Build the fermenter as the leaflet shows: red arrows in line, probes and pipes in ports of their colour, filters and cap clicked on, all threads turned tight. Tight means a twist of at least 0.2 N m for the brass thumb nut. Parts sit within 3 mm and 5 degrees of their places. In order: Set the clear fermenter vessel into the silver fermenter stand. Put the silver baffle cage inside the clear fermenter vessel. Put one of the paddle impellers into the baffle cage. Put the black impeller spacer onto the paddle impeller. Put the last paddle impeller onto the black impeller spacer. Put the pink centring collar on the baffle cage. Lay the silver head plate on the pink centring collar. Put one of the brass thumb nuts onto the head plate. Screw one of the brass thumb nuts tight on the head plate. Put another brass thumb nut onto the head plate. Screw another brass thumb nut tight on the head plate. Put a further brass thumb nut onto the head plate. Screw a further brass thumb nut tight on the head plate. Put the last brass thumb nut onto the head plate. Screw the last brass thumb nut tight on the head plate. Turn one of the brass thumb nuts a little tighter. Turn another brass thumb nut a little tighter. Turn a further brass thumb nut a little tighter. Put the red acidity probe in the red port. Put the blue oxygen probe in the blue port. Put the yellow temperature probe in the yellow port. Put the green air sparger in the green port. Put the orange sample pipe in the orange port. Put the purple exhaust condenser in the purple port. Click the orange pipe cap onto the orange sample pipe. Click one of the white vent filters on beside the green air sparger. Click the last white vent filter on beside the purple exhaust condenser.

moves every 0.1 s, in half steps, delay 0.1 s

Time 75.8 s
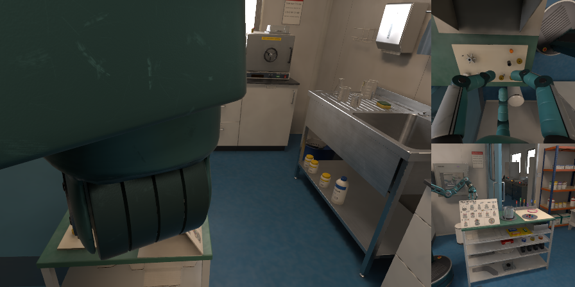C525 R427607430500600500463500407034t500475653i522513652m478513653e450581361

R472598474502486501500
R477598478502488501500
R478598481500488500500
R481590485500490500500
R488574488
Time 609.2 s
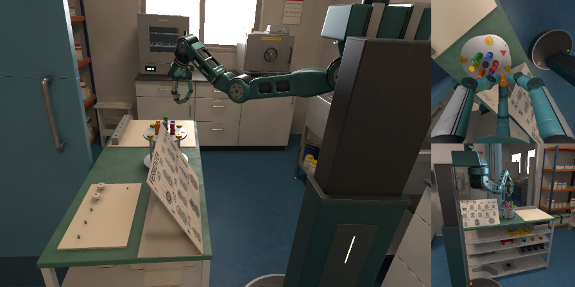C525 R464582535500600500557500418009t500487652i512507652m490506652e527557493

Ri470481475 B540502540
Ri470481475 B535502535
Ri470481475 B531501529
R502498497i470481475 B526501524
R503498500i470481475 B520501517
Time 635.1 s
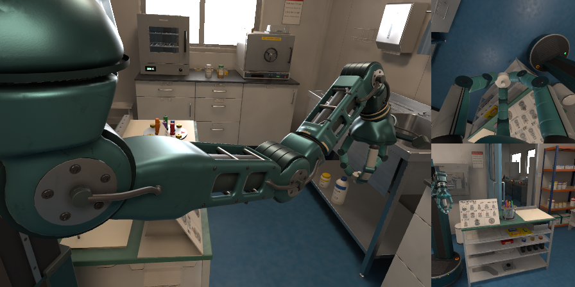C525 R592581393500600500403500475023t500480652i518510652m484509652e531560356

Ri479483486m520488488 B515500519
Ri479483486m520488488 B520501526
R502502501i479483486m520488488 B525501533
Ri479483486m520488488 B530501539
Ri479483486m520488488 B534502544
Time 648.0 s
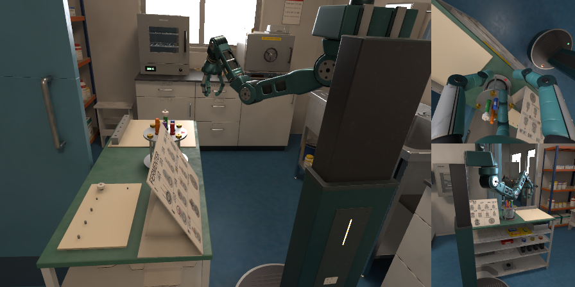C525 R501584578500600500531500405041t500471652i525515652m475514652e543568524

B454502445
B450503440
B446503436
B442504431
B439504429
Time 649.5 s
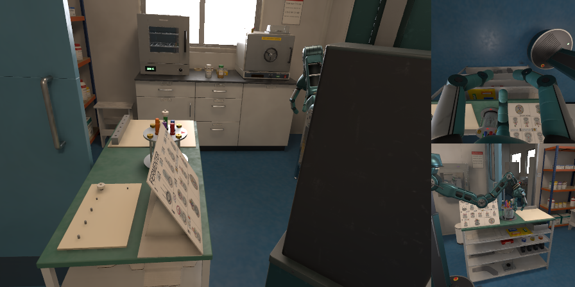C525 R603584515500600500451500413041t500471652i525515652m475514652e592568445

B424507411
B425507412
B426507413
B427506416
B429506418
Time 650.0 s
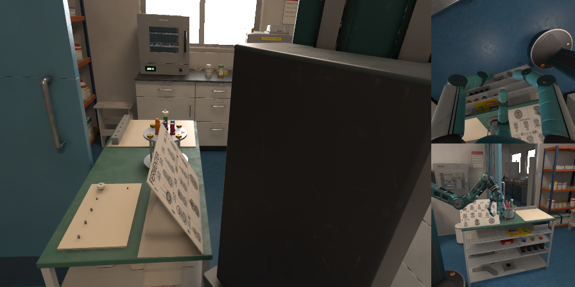C525 R623584472500600500426500433041t500471652i525515652m475514652e590568410

B431506420
B433506422
B436505427
R500500503 B440505431
B443504436
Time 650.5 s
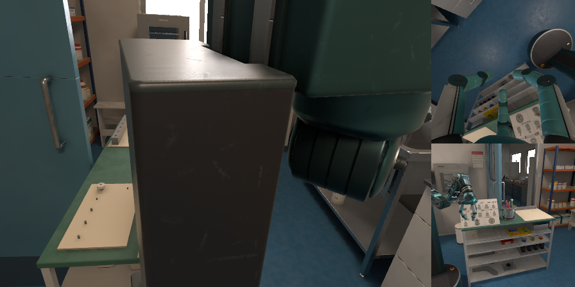C525 R629584434500600500411500454041t500471652i525515652m475514652e582568385

R500502503 B447504440
R500502503 B450503446
B454503450
R500500503 B459502456
B464502461
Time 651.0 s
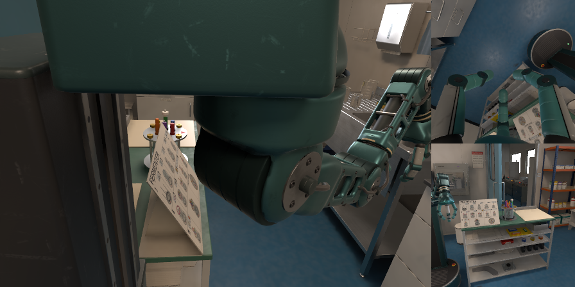C525 R625584401500600500403500475041t500471652i525515652m475514652e569568364

B468501468
B473501473
B478501479
R501502503 B483501484
R501502503 B488500490
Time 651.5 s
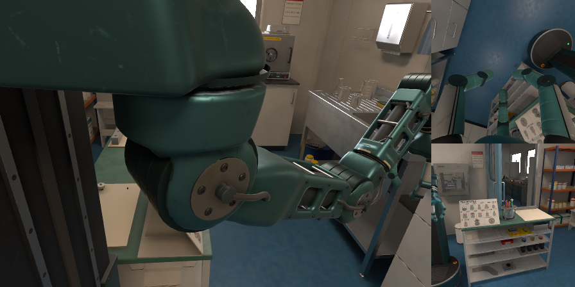C525 R619584382500600500401500489041t500471652i525515652m475514652e558568352

B494500494
hold
hold
B499500500
B494500506
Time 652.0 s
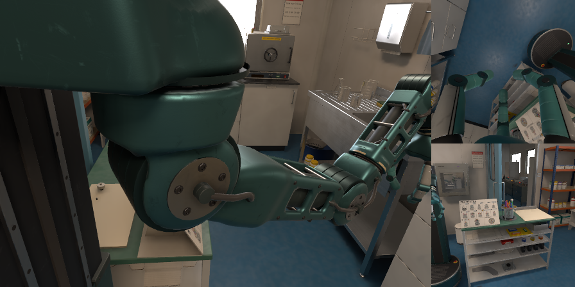C525 R618584382500600500401500490041t500471652i525515652m475514652e557568352

B483500517
B470499533
R489496504 B457498549
R487494507 B447497561
B439496568
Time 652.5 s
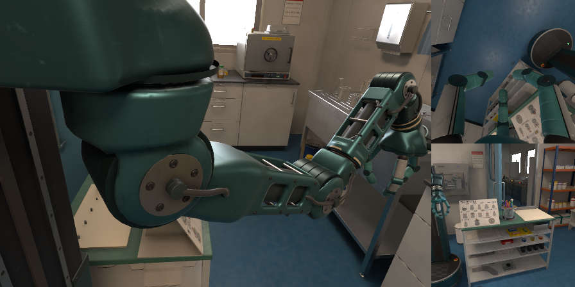C525 R598584394500600500402500481041t500471652i525515652m475514652e536568361

R495496501 B434495573
B432494574
B434494570
B438495564
B446496555
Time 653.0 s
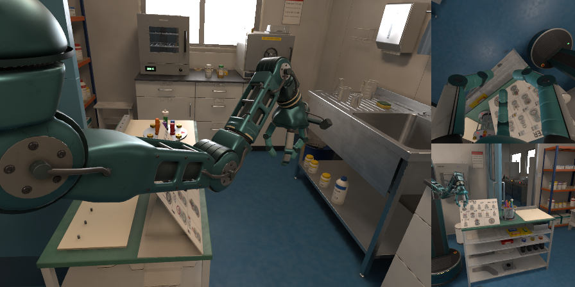C525 R540584422500600500409500458041t500471652i525515652m475514652e488568375

R506502497 B456497545
R509502497 B468497532
B481498517
R510504499 B493498505
R510504500 B500498505
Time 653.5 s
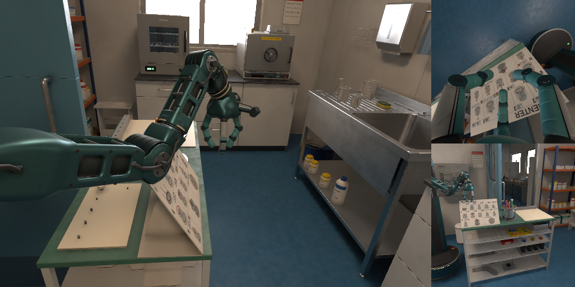C525 R508583429501600500415501447041t500471652i525515652m475514652e467568376

B503498515
B503498528
B503498538
B504498547
R496498501 B505498554
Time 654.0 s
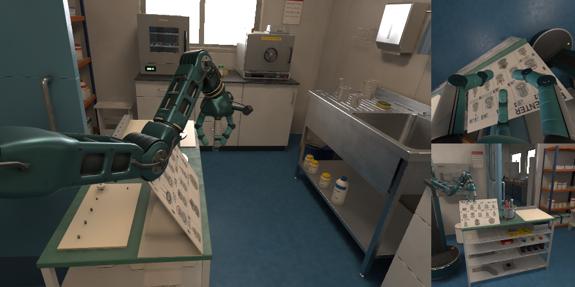C525 R500584437500600500420500440041t500471652i525515652m475514652e461568382

B506499562
R501502502 B506499568
B507499574
B508499580
B508499585
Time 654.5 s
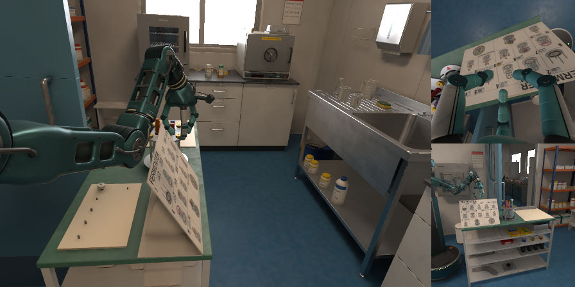C525 R470584456500600500435500424041t500471652i525515652m475514652e444568393

R498500501 B508499589
B509499591
B509499591
B509499592
B509499591
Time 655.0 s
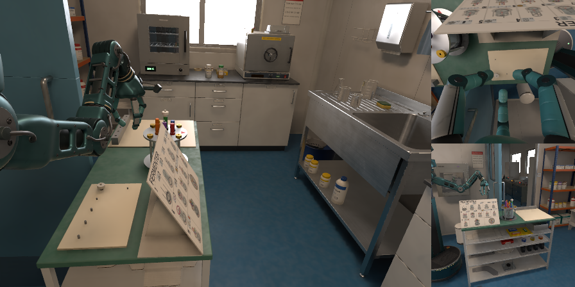C525 R429584468500600500458500409041t500471652i525515652m475514652e423568401

B509499589
B508499586
B508499580
B508499574
B508498568
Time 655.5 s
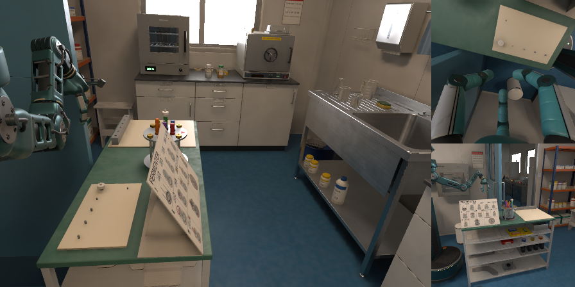C525 R383584468500600500486500401041t500471652i525515652m475514652e397568402

R502500500 B507498560
B506498551
R504498501 B505498543
B504498533
B504498522
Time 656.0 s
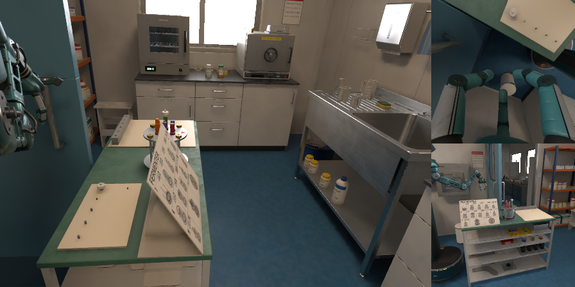C525 R352584461500600500507500400041t500471652i525515652m475514652e378568399

R503500499 B503498512
R504500502
R504502502
hold
hold
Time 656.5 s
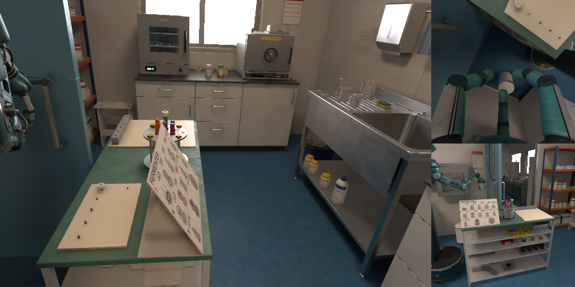C525 R347584459500600500510500400041t500471652i525515652m475514652e377568398

hold
hold
R516504507500504500500t500499500i501501500m499501500 B500500500
R534514513500508500500
R553542519500512500500
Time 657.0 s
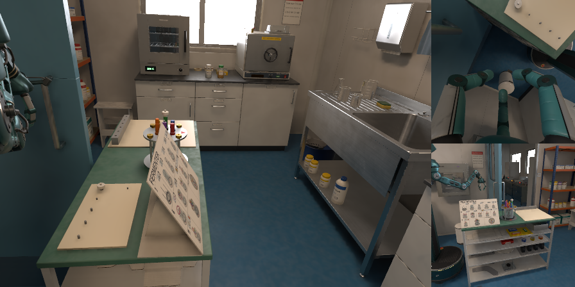C525 R349585460500600500508500400042t500471652i526515652m475515652e378569399

R562568524500512500500
R569584527500514500500
R571586528500516500500
R573586524500516500500
R573586522500516500500
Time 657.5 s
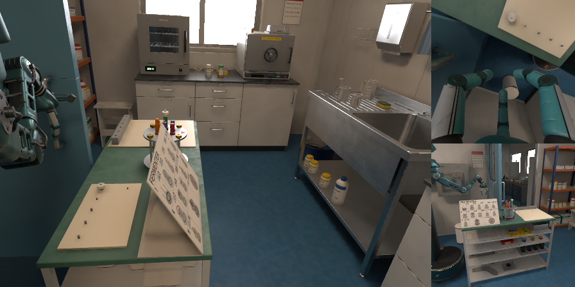C525 R366603467500600500496500400043t500470652i526515652m474515652e390580397

R573586522500516500500
R575586523500516500500
R576586521500516500500
R574586520503516499500
R569586518503514499500
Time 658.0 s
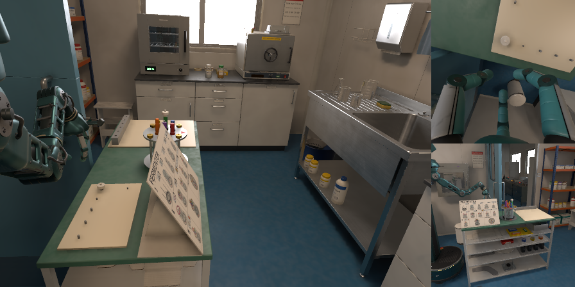C525 R385625472500600499482499402043t500470652i526515652m474515652e401588395

R560584514500512500500
R542572510500508500500
R524556506
R508530501503502499500
R503510499
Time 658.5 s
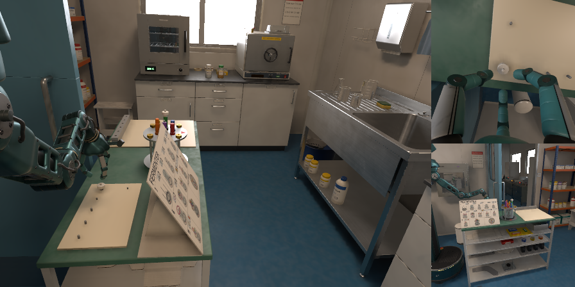C525 R396642475500600499475499403043t500470652i526515652m474515652e405590394

hold
R500498500500500500500
R500502500
R498514499
R498526499
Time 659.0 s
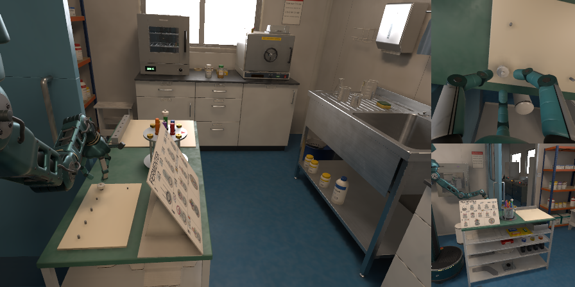C525 R396644475500600500474500403043t500470652i526515652m474515652e405591394

R498534499
R500532500
R500532500
R500532500
R500522500
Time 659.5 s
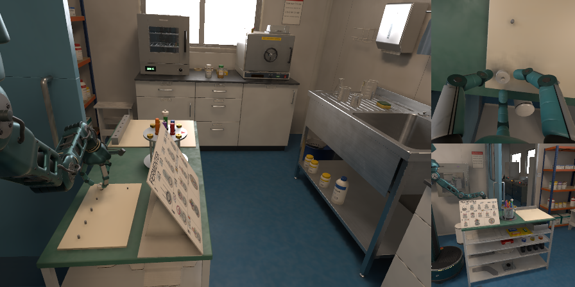C525 R396652475500600500474500403043t500470652i526515652m474515652e405591394

hold
hold
hold
Rt500502500i498499500m502499500
Rt500504500i496498500m504498500
hold
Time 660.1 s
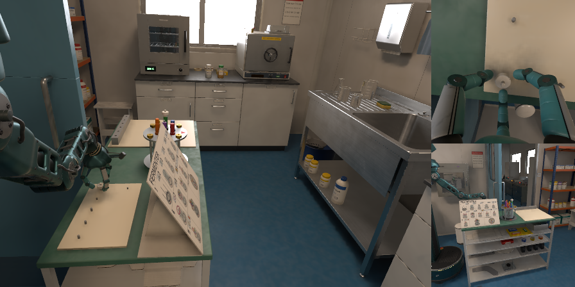C525 R396654475500600500474500403042t500471652i526515652m475515652e405591394

Rt500504500i496498500m504498500
Rt500504500i496498500m504498500
Rt500504500m504498500
Rt500504500i496498500m504498500
Rt500504500i496498500m504498500
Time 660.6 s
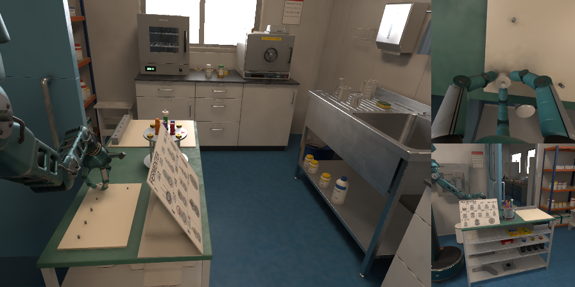C525 R396654475500600500474500403028t500478652i520511652m481511653e405591394

Rt500499500i496498500m501500500
Rt500505498i494496497m507496497
Rt500515493i482490490m520489489
Rt500523488i473485482m528484481
R500496500t500518491i479488487m523487486
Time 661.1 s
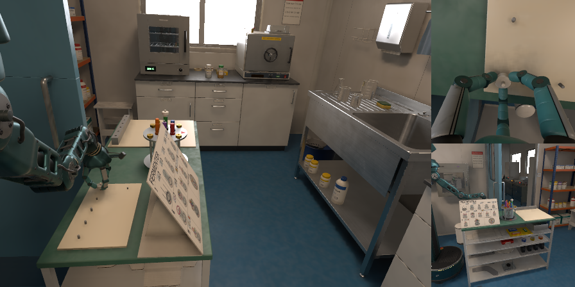C525 R396654475500600500474500403024t500479652i518510652m483510652e405591394

R500478500i479488487
R498456499i478487486m522487486
R487434494500498500500t500518491m523486486
R473420488500494500500t500519490i477486485m523486485
R453414479500490500500t500520490i475485484m525485484
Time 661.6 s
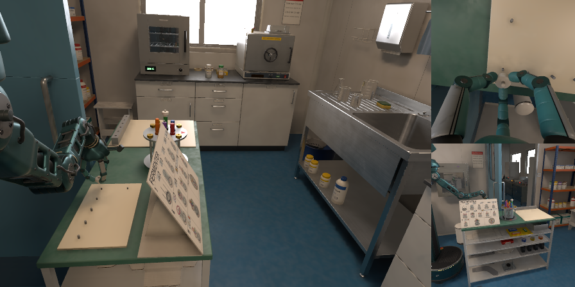C525 R393641474500600501476501403023t500480651i518510652m483510652e404591393

R438414472498486499500t500523488i473484481m528483481
R432412467498484499500t500524486i471483479m530482478
R432410467498486499500i471483479
R434410466497486501500m529482479
R436408467497486501500t500524487i471483479
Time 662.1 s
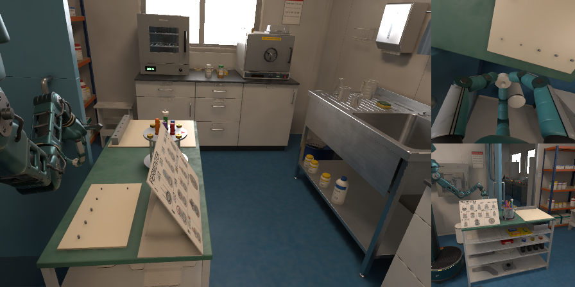C525 R379621467500600501486501401023t500480651i517510651m483510652e398590392

R437408465500484500500
R439408466500484500500
R439408466498486499500
R439408464498486499500
R439410464498486499500
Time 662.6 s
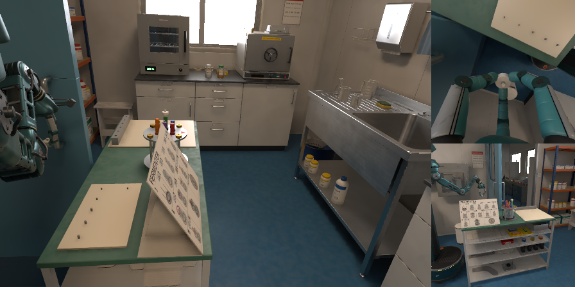C525 R361595457500600501501501400023t500480651i517510651m483510652e385581395

R442418463497486501500
R451436467499488502500
R461458474500490500500
R478480486500494500500
hold
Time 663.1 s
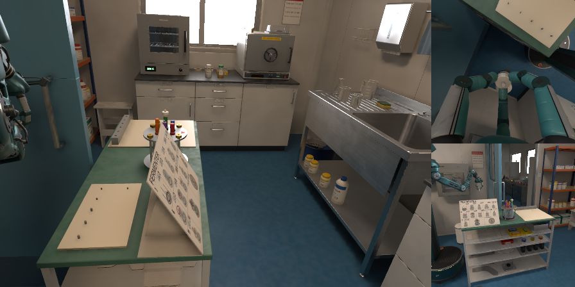C525 R350581450500600500510500401023t500480651i517510651m483510652e376573395

hold
hold
hold
B499500499
B492500491
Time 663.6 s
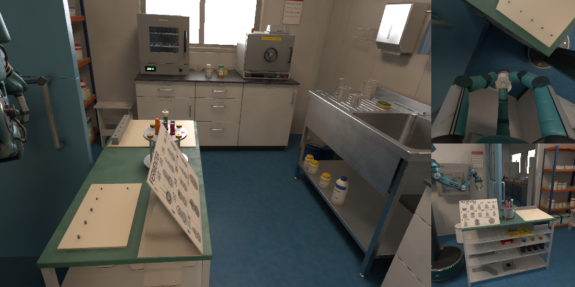C525 R350581450500600500510500401023t500480651i517510651m483510652e376573395

B479500475
R503498497 B463501455
B451503439
R505492487 B443504430
B441504429
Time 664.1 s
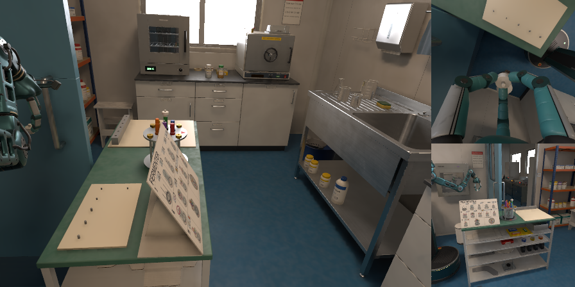C525 R367581442500600500498500400023t500480651i517510651m483510652e384573386

B444504433
B452503442
B464502457
R499502506 B479501477
B493501489
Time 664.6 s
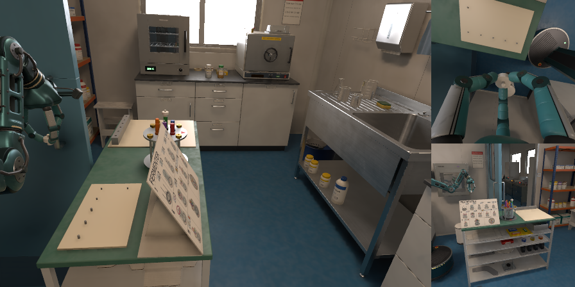C525 R389581424500600501478501403023t500480651i517510651m483510652e396573366

R499504508 B500501486
R501506508498500500500i471482479m529482479 B501501470
B500501451
R504496496 B500501438
Ri471482479m529482479 B500501430
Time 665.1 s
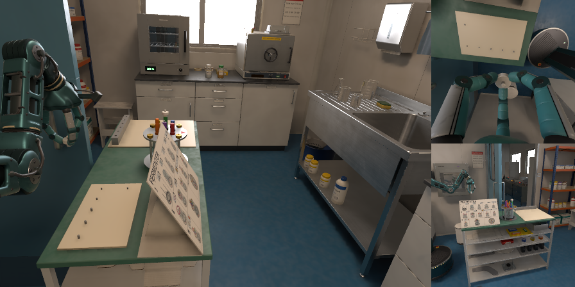C525 R404582426500600500468500405023t500480651i517510651m483510652e403573365

R504498498i471482479m529482479 B500501427
Ri471482479m529482479 B500501428
Ri471482479m529482479 B500501434
Ri471482479m529482479 B500501444
Ri471482479m529482479 B500501458
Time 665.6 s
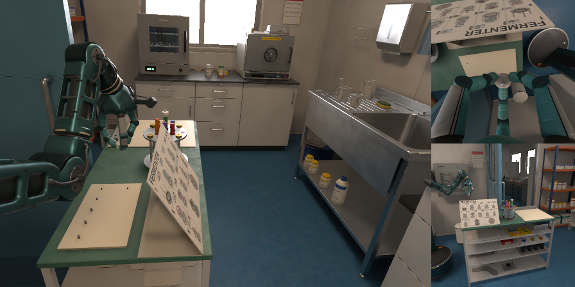C525 R445581421500600500444500417023t500480651i517510651m483510652e430573362

R498498499i471482479m529482479 B500501474
R496500501i471482479m529482479
R495500504i471482479m529482479
Ri471482479m529482479
R498500501i471482479m529482479
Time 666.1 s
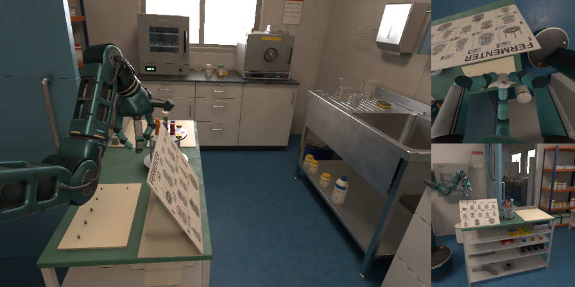C525 R451581419500600500440500420023t500480651i517510651m483510652e433573361

Ri471482479m529482479
Ri471482479m529482479
Ri471481479m529482479
Ri471481479m529482479
Ri471481479m529482479
Ri471481479m529482479
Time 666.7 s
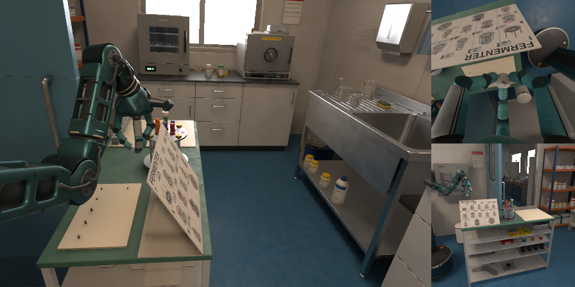C525 R450581419500600500440500420023t500480651i517510651m483510652e433573361

Ri471481479m529482479 B500500500
Ri471481479m529482479 B504500495
Ri471481479m529482479 B512500486
Ri471481479m529482479 B524499471
R508504504i471481479m529482479 B535498455
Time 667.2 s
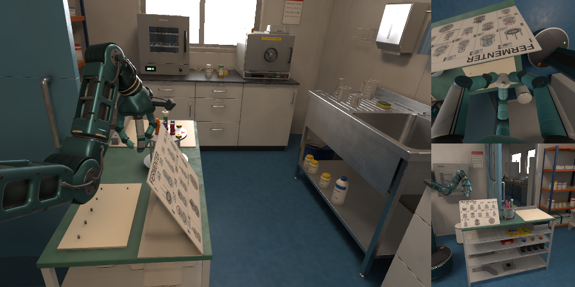C525 R453581420500600500439500420023t500480651i517510651m483510652e435573363

Ri471481479m529481479 B545497441
Ri471481479m529481479 B553496433
R508500499i471481479m529481479 B560495425
Ri471481479m529481479 B566494419
Ri471481479m529481479 B570493415
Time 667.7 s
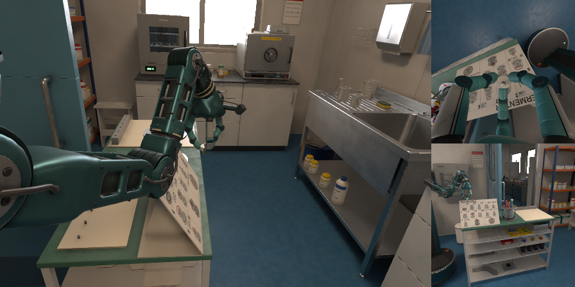C525 R511581422500600500422500437023t500480651i517510651m483510652e480573371

Ri471481479m529481479 B572493415
Ri471481479m529481479 B573493416
Ri471481479m529481479 B572493419
Ri471481479m529481479 B568494423
Ri471481479m529481479 B563494430
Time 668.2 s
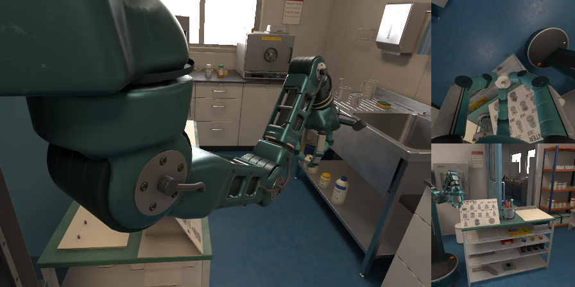C525 R574581409500600500408500460023t500480651i517510651m483510652e525573368

Ri471481479m529481479 B556495438
Ri471481479m529481479 B548496448
R494498501i472481479m529481479 B538497461
Ri472481479m529481479 B528498472
Ri472481479m529481479 B517498484
